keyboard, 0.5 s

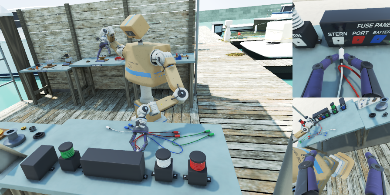R -399 279 1577, 0 73 -68, -87 34 36, 126, tips 0 -74 146, 0 74 147. L -101 654 766, -16 57 -81, -98 0 20, 9, tips 0 14 146, 0 -12 147. Base. Camera 1562, -3 41 91, 100 8 0

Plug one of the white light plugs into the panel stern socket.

L> d3 f4 s22 i1 q1 x9
